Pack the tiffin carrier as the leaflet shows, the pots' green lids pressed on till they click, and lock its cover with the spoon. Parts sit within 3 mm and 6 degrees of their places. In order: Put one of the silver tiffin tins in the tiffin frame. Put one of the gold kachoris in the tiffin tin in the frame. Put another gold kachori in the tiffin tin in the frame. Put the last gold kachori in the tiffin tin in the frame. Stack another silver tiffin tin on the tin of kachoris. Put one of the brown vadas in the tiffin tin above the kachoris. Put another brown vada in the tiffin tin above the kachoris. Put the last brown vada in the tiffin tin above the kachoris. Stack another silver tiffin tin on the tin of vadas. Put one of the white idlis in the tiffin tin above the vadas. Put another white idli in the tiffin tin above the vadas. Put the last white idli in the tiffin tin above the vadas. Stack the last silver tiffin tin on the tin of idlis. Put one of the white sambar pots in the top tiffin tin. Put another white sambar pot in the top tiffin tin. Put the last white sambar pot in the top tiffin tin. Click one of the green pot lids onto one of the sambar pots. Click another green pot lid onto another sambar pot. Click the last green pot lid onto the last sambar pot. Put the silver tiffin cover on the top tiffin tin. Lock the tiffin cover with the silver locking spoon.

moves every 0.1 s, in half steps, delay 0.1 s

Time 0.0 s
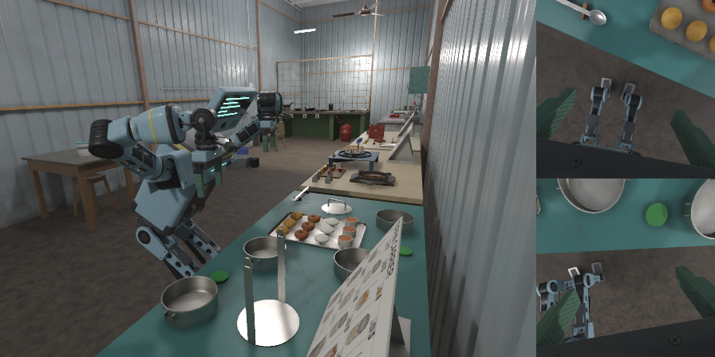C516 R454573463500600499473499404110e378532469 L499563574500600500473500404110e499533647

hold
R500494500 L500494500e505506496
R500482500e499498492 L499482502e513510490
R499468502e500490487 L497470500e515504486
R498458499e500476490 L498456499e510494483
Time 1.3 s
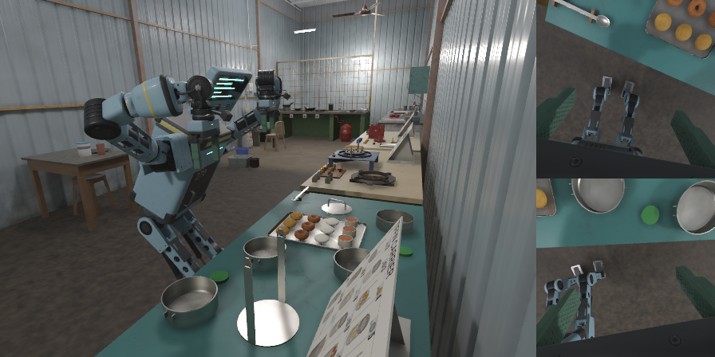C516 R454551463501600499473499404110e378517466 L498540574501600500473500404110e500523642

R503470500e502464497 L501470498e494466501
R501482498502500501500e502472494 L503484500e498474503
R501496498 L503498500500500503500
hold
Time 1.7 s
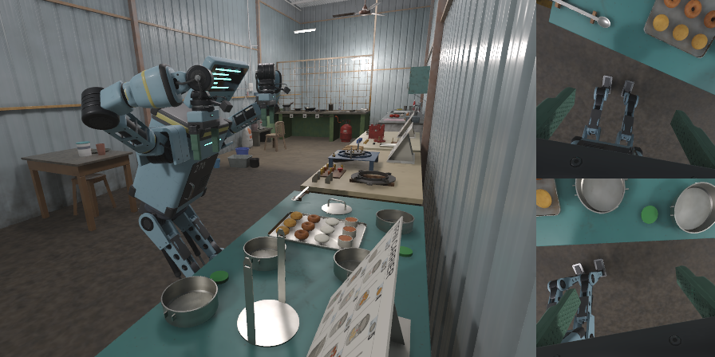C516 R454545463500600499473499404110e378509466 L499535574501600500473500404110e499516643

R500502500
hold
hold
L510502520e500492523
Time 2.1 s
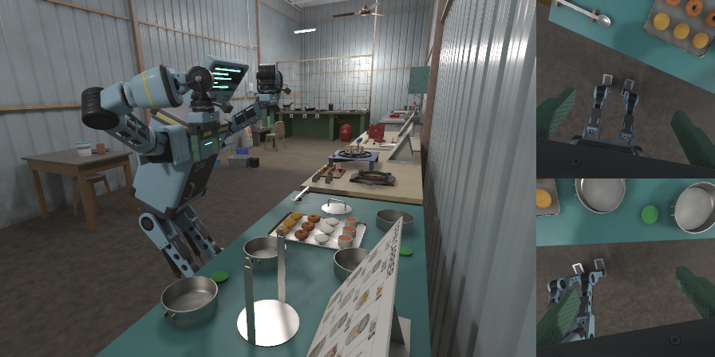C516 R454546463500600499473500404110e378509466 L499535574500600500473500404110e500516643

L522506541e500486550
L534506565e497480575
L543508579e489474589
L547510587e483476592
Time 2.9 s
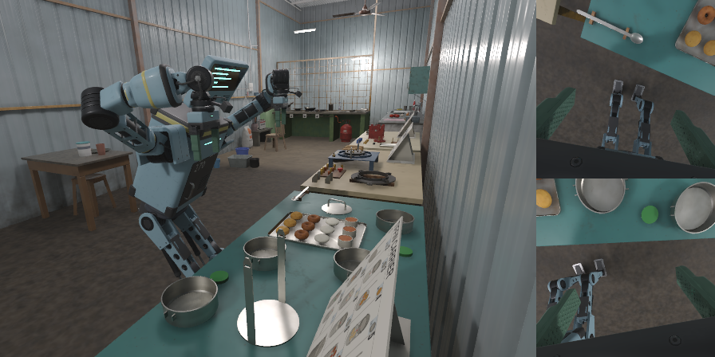C516 R454546463500600499473500404110e378509466 L515539603500600500473500404110e497512672

R500498500 L547510587e482506564
L547510587e486516559
L547512587e491524553
L545510586e489522549
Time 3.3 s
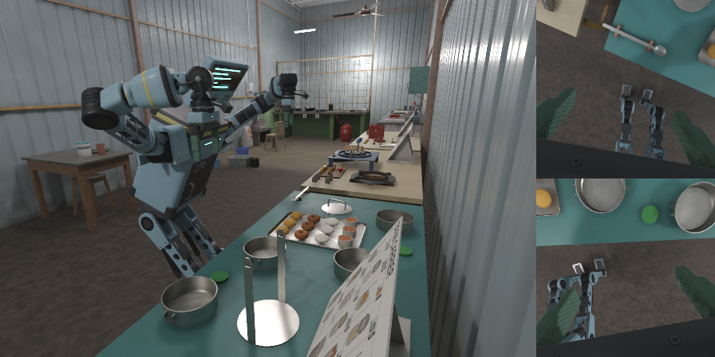C516 R454546463500600499473500404110e379509466 L526542623500600500473500404110e494515686

L542512581
L533510562
L523504540
L510502520
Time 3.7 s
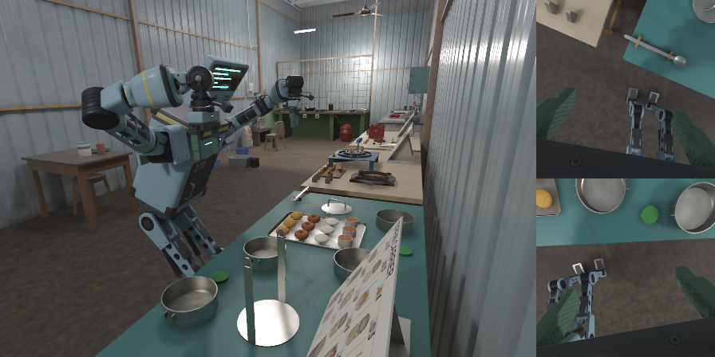C516 R454546464500600499473499404110e378509466 L534544638501600500473500404110e492520695

hold
L500500500
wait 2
B506499501
B518498503
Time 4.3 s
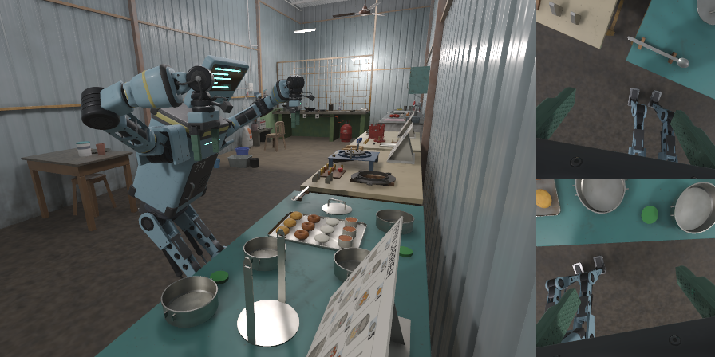C516 R454546463500600499473499404110e378509466 L535544640501600500473500404110e492521696

B531496506
B542495508
B550494509
B557494510
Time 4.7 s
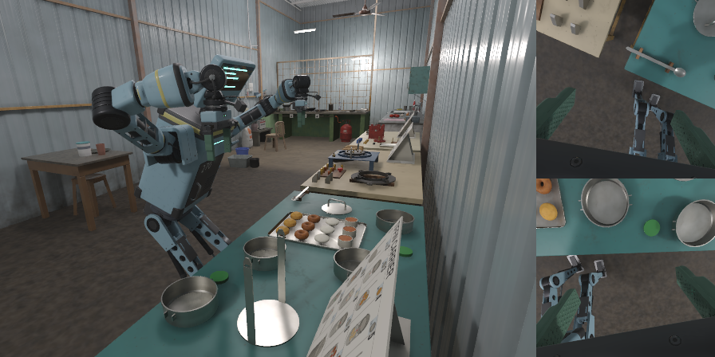C516 R467546460501600499475499403110e392509461 L545544637501600500474500403110e502521693

B561493512
B563493512
B562493512
B558493511
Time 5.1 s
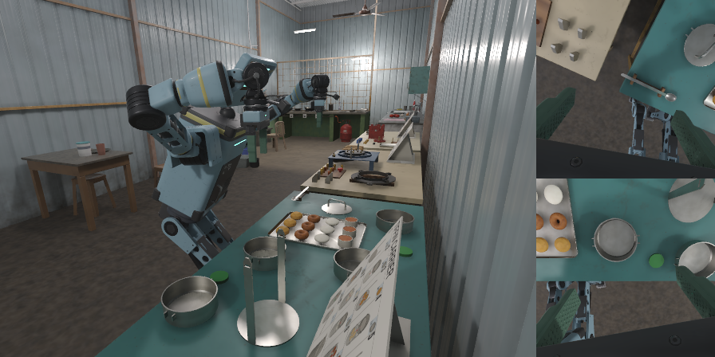C516 R497546453500600499478499402110e421509451 L569544633501600500478500403110e523521687

B551494510
B542495508
B532496506
B521497504
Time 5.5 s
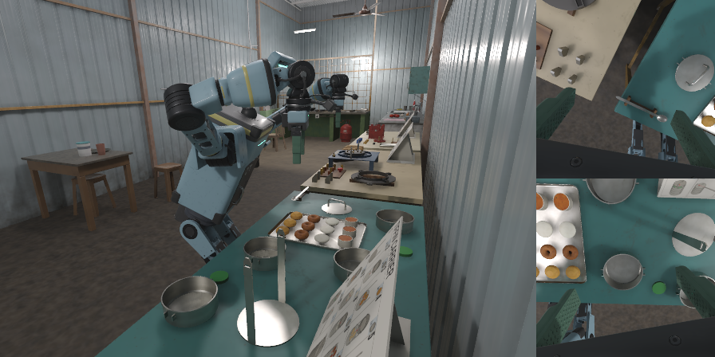C516 R523546447500600500481500402110e447509443 L590544629500600500481500402110e542521683

B509499501
hold
hold
hold
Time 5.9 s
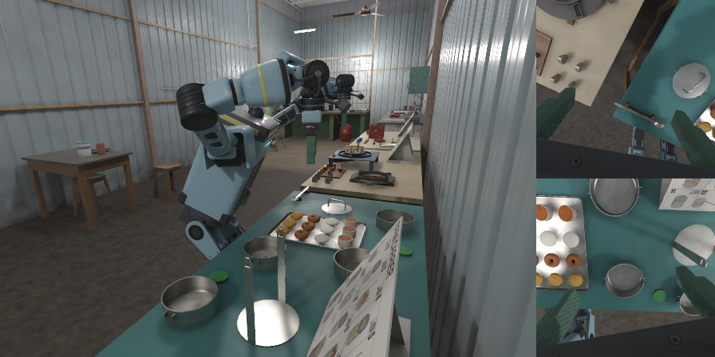C516 R529546446500600499482500402110e454509442 L595544628500600500481500402110e547521681

hold
hold
hold
hold
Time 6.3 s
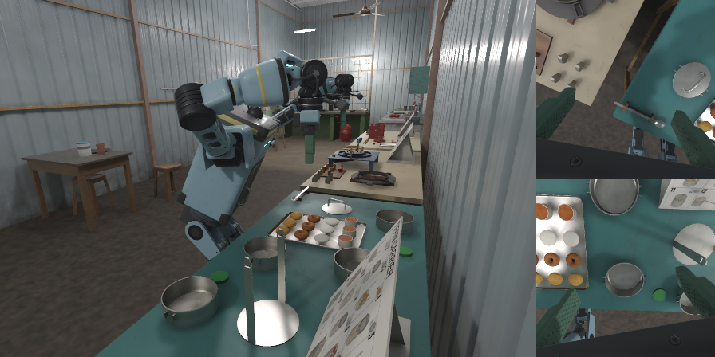C516 R529546446500600499482499402110e453509442 L594544628501600500481500402110e546521681

hold
hold
hold
hold
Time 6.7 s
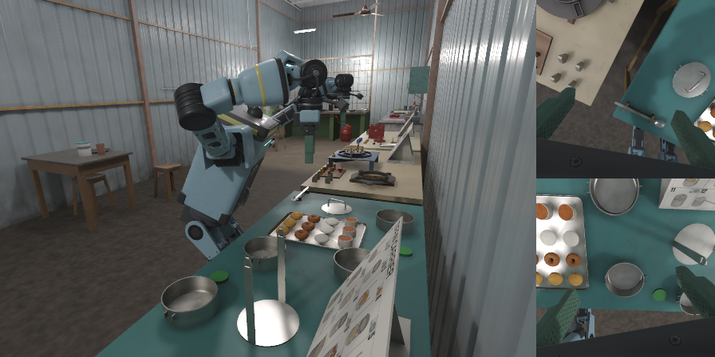C516 R529546446500600499482499402110e453509442 L594544629501600500481500402110e546521681

R500500500501502498500
R503500500502506494500
R504500498503510492500
R505500496504514491500
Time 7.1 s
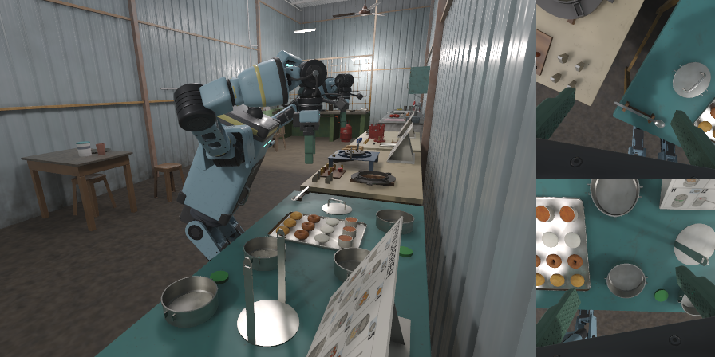C516 R529546446502600500479501402110e453510441 L594544629501600500481500402110e546521681

R507498498506516489500
R508498499508518486500
R511498498510522483500
R512498497513526482500e485536484
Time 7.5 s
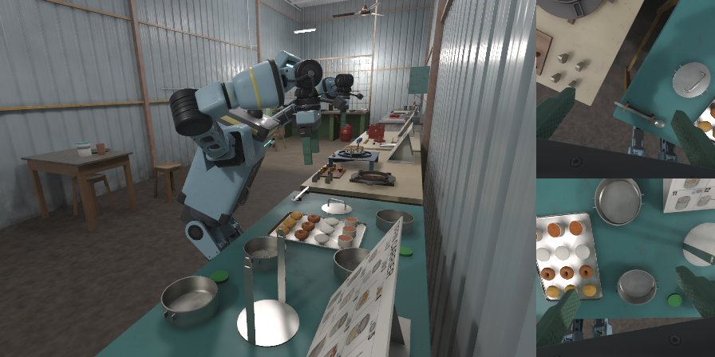C516 R531545445511599504468507405110e450513440 L594544629501600500481500402110e546521681

R514496498514528481500e489542482
R519494502517530480500
R522492504521532478500
R524490505525532476500
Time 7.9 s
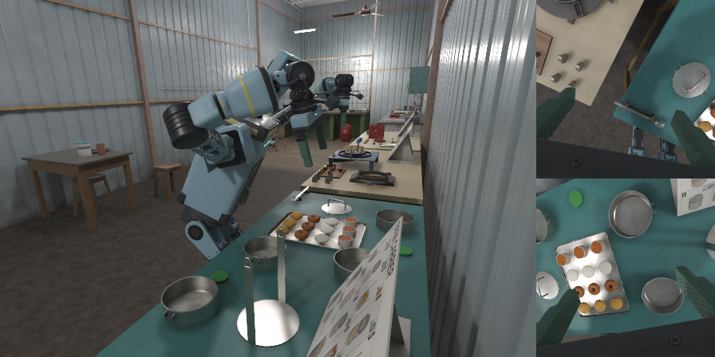C516 R534545445527596511451523416110e447521436 L594544628501600500481500402110e546521681

R527486508528532476500
R532482511531534476500e500556483
R534476515535534476500e509562482
R536472519540532477500e515562484
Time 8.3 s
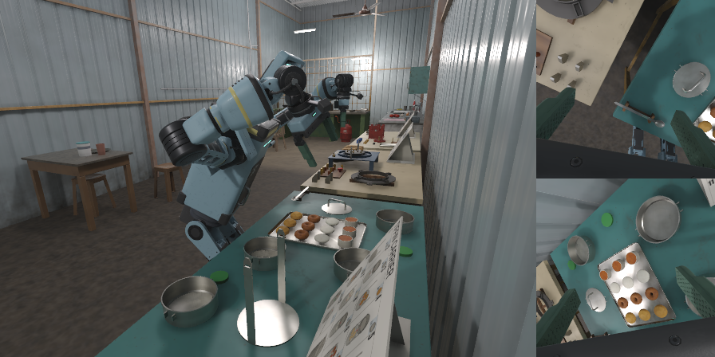C516 R540542447548585520439549438110e446532433 L594544629501600500481500402110e546521681

R538468523544530478500e520558487
R538462529548526479500e527562488
R539456534553524479500e537562490
R541452538556520485500e549560491 Le499500502
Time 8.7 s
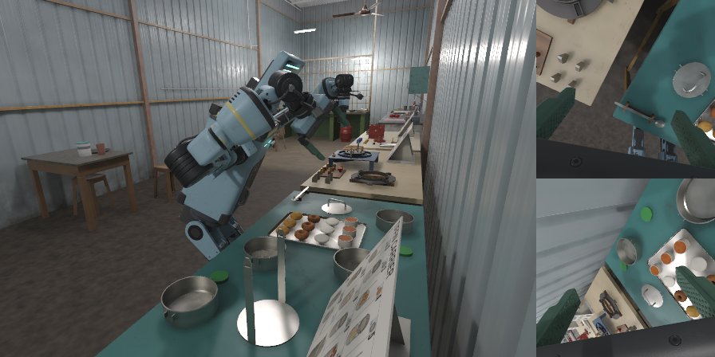C516 R548535452567567532439574473110e450545430 L594544629501600500481500402110e546521681

R545456543560516490500e564558495
R549460551560510497500e568552499
R552480554557502507500e575542503
R554496558548496516500e581530508
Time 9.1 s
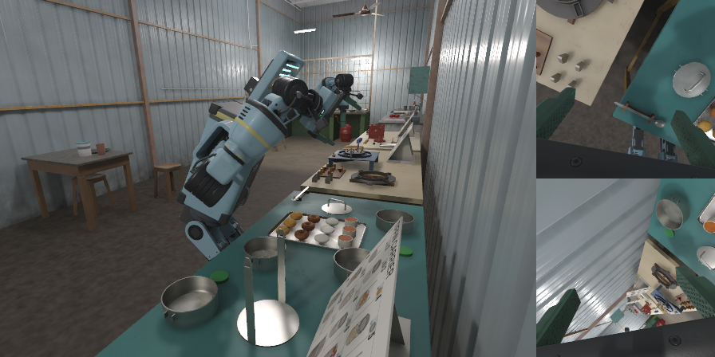C516 R557525461576543548444581516110e463557428 L594544629501600500481500402110e546521681

R558518563536492525500e583520512
R557532565524488531500e582510517
R553544567515486534500e574500518
R549548569509488534500e570492520
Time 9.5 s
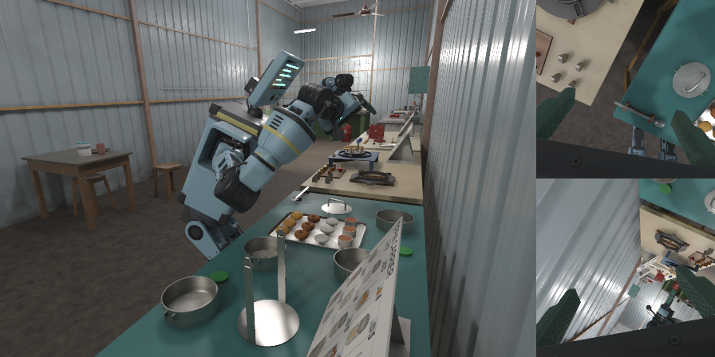C516 R570528474566540564430562534110e481562431 L594544629501600500481500402110e547521681

R545550571504488535500e568488523
R538548573499488534500e570480527
R532544574495488534500e566472529
R527544570490490533500e562470531
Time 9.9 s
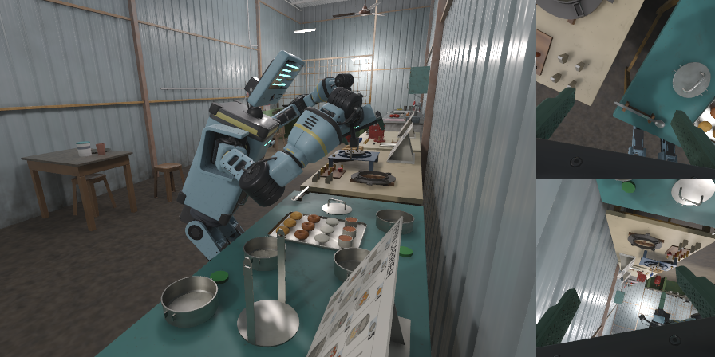C516 R580539490547552571413540529110e497559436 L594544629501600500481500402110e546521681

R523540567487494530500e556466532
R519540562483496530500e550462533
R515538556478496529500e548456536
R513534550478498526500e542452537
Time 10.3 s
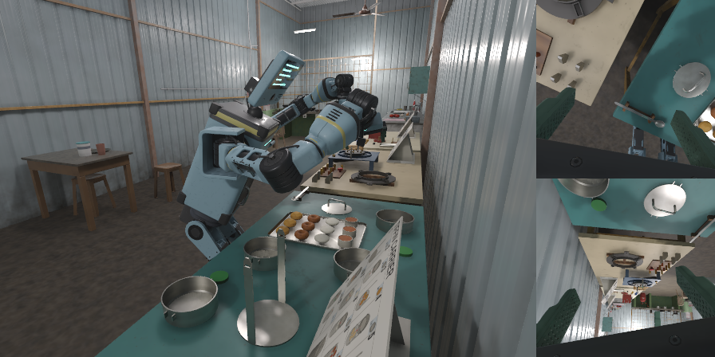C516 R585549505528568568404519521110e509552443 L594544629501600500481500402110e547521681

R511532543476502525500e537452538
R508528533473504522500e534454538
R506526525473504520500e531452538
R505522516472506517500e524454538 Le501502498
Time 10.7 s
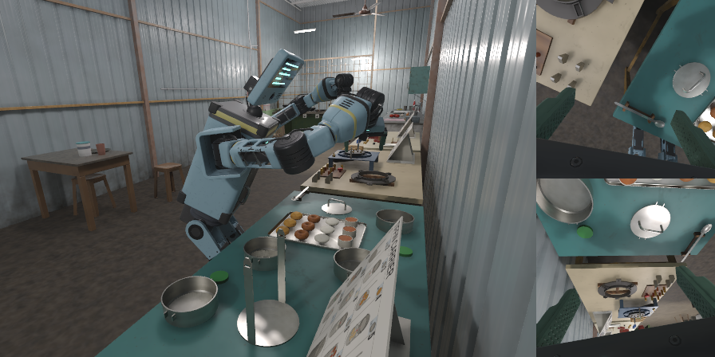C516 R588556515513583554402504519110e518541452 L594544629501600500481500402110e546521682

R506512512472508514500e521452538
R505516504473510512500e518456536
R506510499474510511500e514456535
R505508494473512510500e509456534
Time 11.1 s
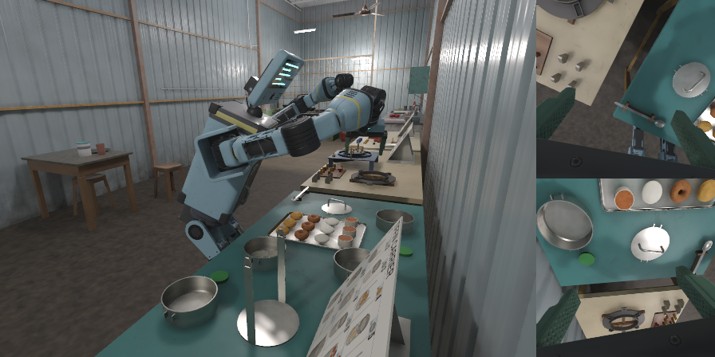C516 R589559518505593536403496524110e523531460 L594544629501600500481500402110e546521682

R505500494475512506500e506458532
R503500490478510506500e504466528
R504498488479510504500e502468527
R504494488482510501500e500470523
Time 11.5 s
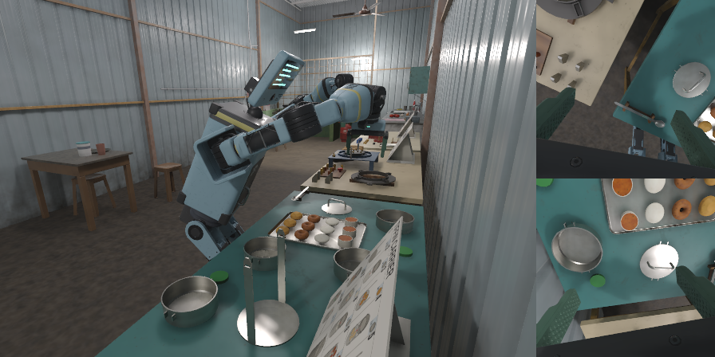C516 R590561516501598517406495533110e525523467 L594544629501600500481500402110e546521681

R501494488484510501500e501478518
R501496488486508502500e501484516
R502494491489506502500e501482516
R502496494492504501500e499486512
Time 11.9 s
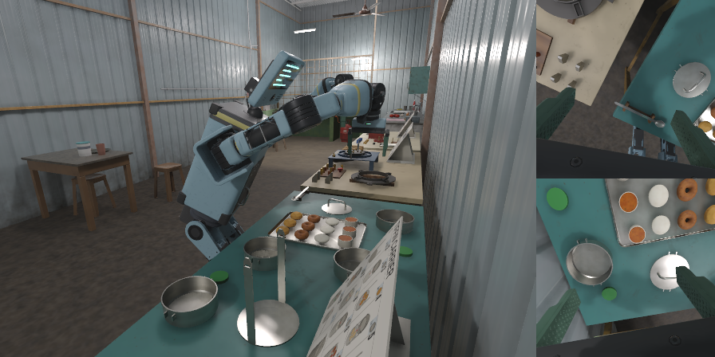C516 R590559514500600505408498540110e525517471 L594544629501600500481500402110e546521681

R502496494494504501500
R501498496496502499500
hold
R500500500500500500500
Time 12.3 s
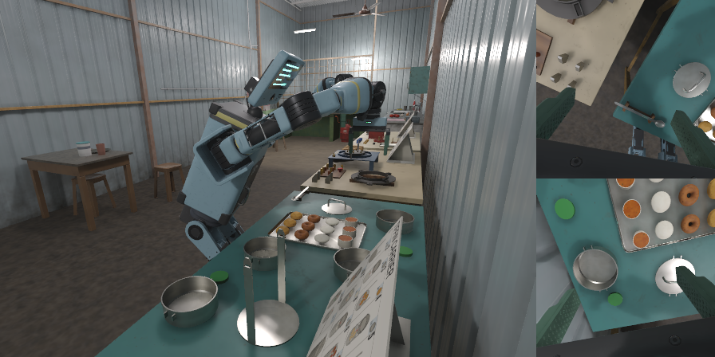C516 R591558512500600500410500543110e525515473 L594544629501600500481500402110e546521681

hold
hold
R509520512500500500460
R522540524500500500460
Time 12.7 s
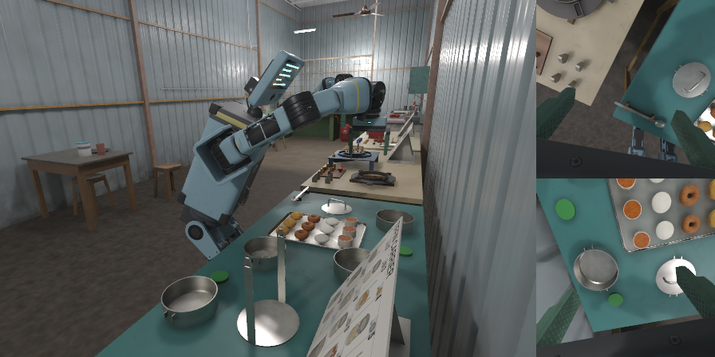C516 R591558512500600500410500543110e525515473 L594544629501600500481500402110e546521681

R534560535500500500460
R542574544500500500472
R544580548e537534550
R544582548
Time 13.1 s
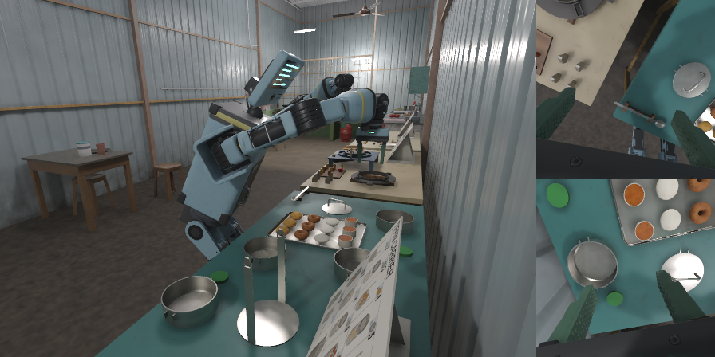C516 R597571520500600500410500543062e532522480 L594544629501600500481500402110e546521681

R541584546
R537588540
R534592535
R528594529
